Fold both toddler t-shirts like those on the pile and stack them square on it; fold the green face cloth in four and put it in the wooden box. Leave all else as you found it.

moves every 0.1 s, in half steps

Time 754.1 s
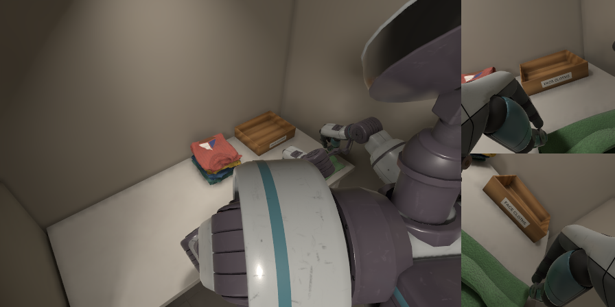C543 R603712491512595528437486577000t521546653i525566655m509554593e665682358 L563712459515594530563514423000t522453653i524429655m508445593e479688356

R500528502496500497500t500505500 L496530499t500495500i501504500
R502532498t500502499i500497499 L499534496500500500500t500497500i500504500
R502532498t501509497i502489497m500500498 L501534494i500505500
R502532498t501504499i501495499m500499496 L501532494t501493498i501506498m500500499
R502524498 L501524494t501491497i501508497m500501496e497502493
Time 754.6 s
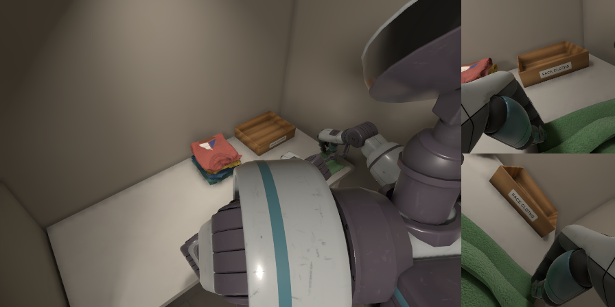C543 R603719491514595526437488577000t521549653i525565655m509554591e664683357 L563720458516594529563513423000t521450654i525433656m508445593e479690353

R505516495m500500496 L503514493t500496499i500502499e496500497
R508508489t500503499i500499500 L508506487t501486496i502512496m500500496
R515502483t501514495i502486495m500501498 L514502480t503477492i504521492m500500496
R519500477t502523492i504477491m500500497 L519500477t503473489i505525489m500500496
R524500472t503526490i505473488m500500496 L521502473m500500496
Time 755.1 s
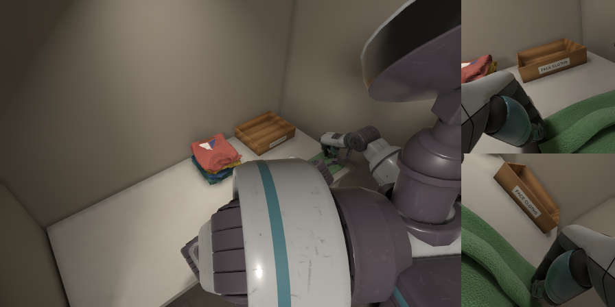C543 R606721488514595527437487577000t521549653i525563655m509554587e667684354 L565722454516594529563513423000t521446653i526433655m508446586e480691351

R522502470m500500496 L524502472m500500496
R521500473m500500496 L523500474m500500496
R519500477m500500496 L521500475m500500496
R519500477m500501497 L520502477m500499497e509504496
R519500477m500501498 L519502477e507504497
